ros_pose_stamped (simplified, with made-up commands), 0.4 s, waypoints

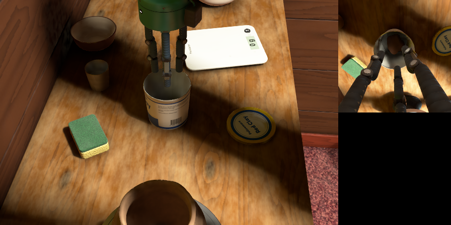R 406 521 1053, 0 0 -100, 49 -87 0, 45. Camera -283 518 1656, 68 0 -73, -2 -100 -2
pose: {position: {x: 0.4062, y: 0.5209, z: 1.0527}, orientation: {x: -0.968, y: -0.250, z: -0.002, w: 0.001}}
gripper: {position: 0.0452}

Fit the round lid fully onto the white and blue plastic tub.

pose: {position: {x: 0.3983, y: 0.4821, z: 1.0586}, orientation: {x: -0.971, y: -0.235, z: -0.028, w: 0.021}}
gripper: {position: 0.0852}
